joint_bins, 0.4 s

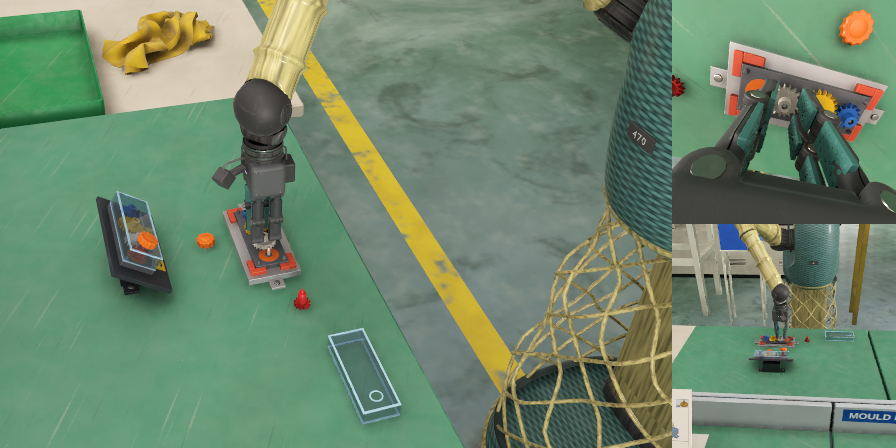R joints 126 23 26 100 -54 -45 47, 765 -198 63, 0 0 -100, -8 -100 0, 23. Torso joints 666. Base. Camera 1098 850 961, -32 -71 -63, -93 37 4

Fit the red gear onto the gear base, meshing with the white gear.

133 115 140 127 137 120 138 52 127 128 128 128
